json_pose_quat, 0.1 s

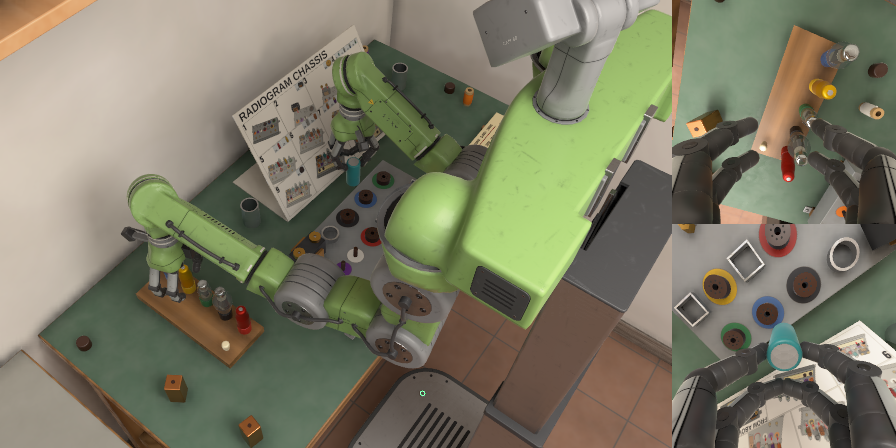R 479 -191 171, 0 0 -100, 58 82 0, 24, tips 18 -19 146, 18 21 146, -18 3 140, -18 -6 141. L 551 281 184, 0 0 -100, 33 -94 0, 50, tips 18 33 147, 18 -33 147, -18 -33 147, -18 33 147. Base. Camera -115 659 1341, 35 -47 -81, -79 -61 1
{"right": {"position": [0.479, -0.191, 0.171], "rotation": [0.002, 0.303, 0.953, -0.002], "gripper": 0.024, "thumb": [0.018, -0.019, 0.146], "index": [0.018, 0.021, 0.146], "middle": [-0.018, 0.003, 0.140], "ring": [-0.018, -0.006, 0.141]}, "left": {"position": [0.551, 0.281, 0.184], "rotation": [0.002, 0.986, 0.168, -0.001], "gripper": 0.050, "thumb": [0.018, 0.033, 0.147], "index": [0.018, -0.033, 0.147], "middle": [-0.018, -0.033, 0.147], "ring": [-0.018, 0.033, 0.147]}, "base": [0.000, 0.000, 0.000]}

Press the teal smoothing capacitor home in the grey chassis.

{"right": {"position": [0.465, -0.135, 0.173], "rotation": [-0.001, 0.303, 0.953, 0.002], "gripper": 0.009, "thumb": [0.018, 0.016, 0.126], "index": [0.018, -0.028, 0.114], "middle": [-0.018, -0.027, 0.119], "ring": [-0.018, 0.025, 0.119]}, "left": {"position": [0.551, 0.281, 0.185], "thumb": [0.018, 0.034, 0.146]}}
